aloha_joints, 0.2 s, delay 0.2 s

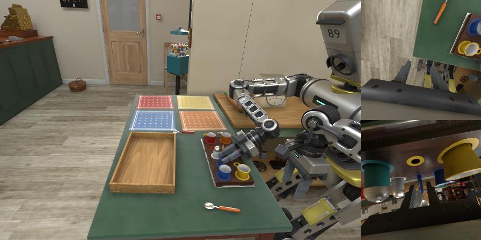R joints 83 12 -103 112 -156 89 -77, 473 32 63, 81 7 -58, -9 100 0, 28. L joints 90 66 -76 124 99 -102 59, 348 255 140, 0 0 -100, 0 -100 0, 50. Torso joints 287. Base. Camera 713 629 543, -9 -88 -46, -100 8 4
[1.574, 1.156, -1.319, 2.171, 1.723, -1.780, 1.028, 0.45, 1.453, 0.203, -1.798, 1.950, -2.721, 1.560, -1.349, 0.25, 0.287, 0.000, 0.000, 0.000]

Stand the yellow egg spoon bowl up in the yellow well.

[1.573, 1.155, -1.320, 2.171, 1.722, -1.778, 1.028, 0.45, 1.529, 0.205, -1.818, 2.044, -2.653, 1.608, -1.290, 0.25, 0.287, 0.000, 0.000, 0.000]
